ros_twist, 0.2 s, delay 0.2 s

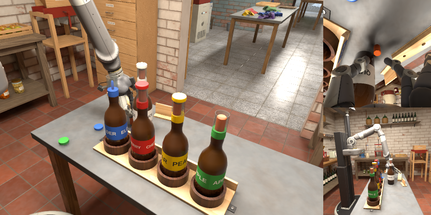R 601 -51 68, 21 -21 -96, 82 56 5, 39, tips 0 -32 176, 30 125 157, 0 30 178, -30 124 158. Camera -15 -685 612, 68 51 -52, 61 -79 3

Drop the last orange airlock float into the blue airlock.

twist: {linear: {x: 0.000, y: 0.000, z: 0.000}, angular: {x: 0.00, y: 0.00, z: 0.00}}
gripper: {position: 0.040}
thumb: {thumb_x: 0.000, thumb_y: 0.000, thumb_z: 0.000}
index: {index_x: 0.000, index_y: 0.000, index_z: 0.000}
middle: {middle_x: 0.000, middle_y: 0.000, middle_z: 0.000}
ring: {ring_x: 0.000, ring_y: 0.000, ring_z: 0.000}
